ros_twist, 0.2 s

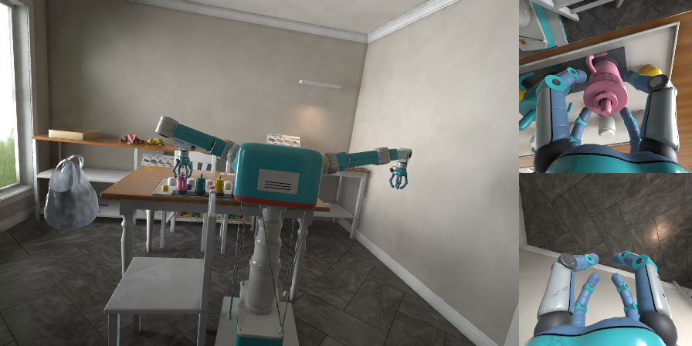R 306 -802 193, -1 1 -100, 95 -32 -1, 31, tips 0 -22 123, 22 0 123, 0 22 123, -22 0 123. L 262 551 117, 1 1 -100, -63 77 0, 71, tips 0 42 123, 42 0 122, 0 -42 122, -42 0 123. Base. Camera -1401 133 509, 98 -3 -19, -1 -99 12

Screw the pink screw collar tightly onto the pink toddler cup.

right_twist: {linear: {x: 0.000, y: 0.000, z: 0.000}, angular: {x: 0.00, y: 0.00, z: 0.00}}
right_gripper: {position: 0.031}
right_thumb: {thumb_x: 0.000, thumb_y: 0.000, thumb_z: 0.000}
right_index: {index_x: 0.000, index_y: 0.000, index_z: 0.000}
right_middle: {middle_x: 0.000, middle_y: 0.000, middle_z: 0.000}
right_ring: {ring_x: 0.000, ring_y: 0.000, ring_z: 0.000}
left_twist: {linear: {x: -0.003, y: 0.001, z: 0.001}, angular: {x: -0.01, y: 0.01, z: 0.12}}
left_gripper: {position: 0.071}
left_thumb: {thumb_x: 0.000, thumb_y: 0.000, thumb_z: 0.000}
left_index: {index_x: 0.000, index_y: 0.000, index_z: 0.000}
left_middle: {middle_x: 0.000, middle_y: 0.000, middle_z: 0.000}
left_ring: {ring_x: 0.000, ring_y: 0.000, ring_z: 0.000}
cmd_vel: {linear: {x: 0.000, y: 0.000}, angular: {z: 0.00}}
